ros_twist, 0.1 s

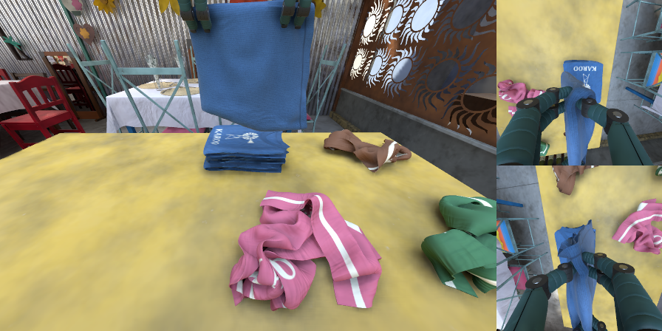R 556 -70 1105, 18 1 -98, -98 0 -18, 2, tips 0 -6 145, 12 11 147, -12 14 145. L 556 77 1099, 17 0 -99, 99 -1 17, 0, tips 0 -1 143, 12 -17 146, -12 -19 145. Base. Head 0 35. Camera 196 0 1058, 82 0 -57, 0 -100 0

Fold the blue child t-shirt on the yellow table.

right_twist: {linear: {x: 0.000, y: 0.000, z: 0.000}, angular: {x: 0.00, y: 0.00, z: 0.00}}
right_gripper: {position: 0.000}
right_thumb: {thumb_x: 0.000, thumb_y: 0.000, thumb_z: 0.000}
right_index: {index_x: 0.000, index_y: 0.000, index_z: 0.000}
right_middle: {middle_x: 0.000, middle_y: 0.000, middle_z: 0.000}
left_twist: {linear: {x: 0.000, y: 0.000, z: 0.000}, angular: {x: 0.00, y: 0.00, z: 0.00}}
left_gripper: {position: 0.000}
left_thumb: {thumb_x: 0.000, thumb_y: 0.000, thumb_z: 0.000}
left_index: {index_x: 0.000, index_y: 0.000, index_z: 0.000}
left_middle: {middle_x: 0.000, middle_y: 0.000, middle_z: 0.000}
cmd_vel: {linear: {x: 0.000, y: 0.010}, angular: {z: 0.00}}
head: {pan: 0.00, tilt: 0.00}
